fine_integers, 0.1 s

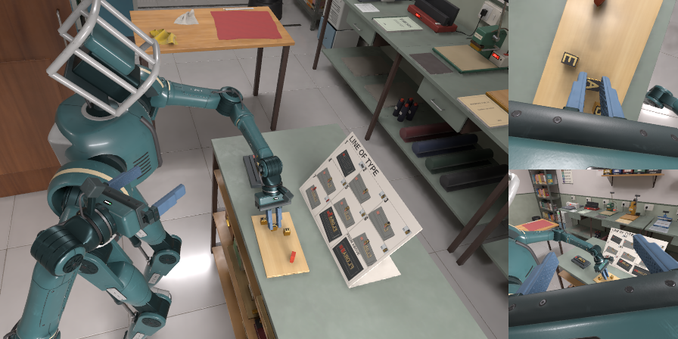R 233 -291 525, 54 84 -7, 83 -52 22, 110. L 525 0 41, 18 -40 -90, -92 -39 -1, 20. Base. Camera 388 -794 1083, 4 71 -71, 100 4 9
23250,-29054,52462,-16256,-11350,-17101,11000,52480,46,4102,23694,-15756,5535,2002,0,0,0

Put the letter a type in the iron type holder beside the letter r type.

23229,-29059,52460,-16254,-11351,-17103,11000,52394,331,6902,23932,-15466,5589,2,-6,4,0
